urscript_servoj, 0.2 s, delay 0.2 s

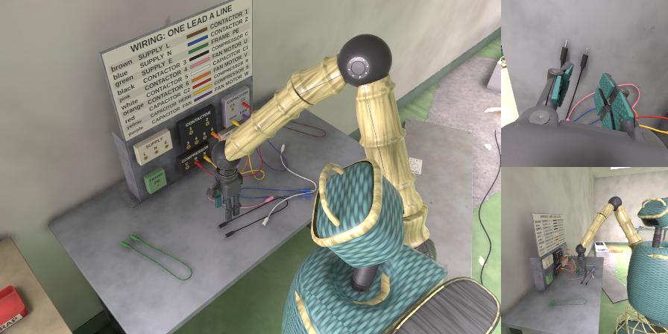R joints 154 3 28 121 -21 -38 -45, 576 -7 75, 0 4 -100, 100 -6 -1, 48. Torso joints 457. Base. Camera -189 483 1193, 55 -42 -72, -61 -79 0
servoj([2.6846, 0.0532, 0.4964, 2.1149, -0.3600, -0.6562, -0.7875])
rq_move(145)
set_torso([0.457])
set_base([0.000, 0.000, 0.0000])

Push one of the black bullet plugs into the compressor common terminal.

servoj([2.6528, 0.0404, 0.4888, 2.1297, -0.3834, -0.6085, -0.8000])
rq_move(199)
set_base([0.000, 0.000, -0.0002])
